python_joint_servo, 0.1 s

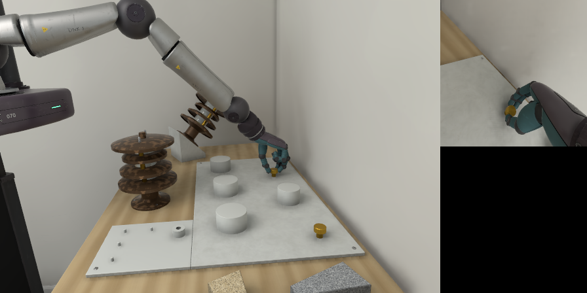R joints -35 81 -7 55 44 6 -40, 659 395 856, 4 2 -100, 83 55 5, 18, tips 15 31 124, 23 64 125, 7 64 125, -10 40 63, -21 40 56. Torso joints 834. Base. Camera 771 -494 1197, -29 91 -28, 95 29 -5
arm.servo_j([-0.614, 1.407, -0.113, 0.958, 0.773, 0.107, -0.694])
arm.gripper.move(0.018)
arm.move_thumb(0.015, 0.031, 0.124)
arm.move_index(0.023, 0.064, 0.125)
arm.move_middle(0.007, 0.064, 0.125)
arm.move_ring(-0.010, 0.040, 0.063)
arm.move_little(-0.021, 0.040, 0.056)
torso.move(0.834)
base.move(0.000, 0.000, 0.000)

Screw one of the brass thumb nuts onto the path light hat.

arm.servo_j([-0.618, 1.377, -0.120, 0.982, 0.772, 0.114, -0.689])
arm.gripper.move(0.004)
arm.move_thumb(0.016, 0.041, 0.121)
arm.move_index(0.023, 0.058, 0.123)
arm.move_middle(0.006, 0.059, 0.123)
arm.move_ring(-0.010, 0.040, 0.060)
arm.move_little(-0.021, 0.040, 0.054)
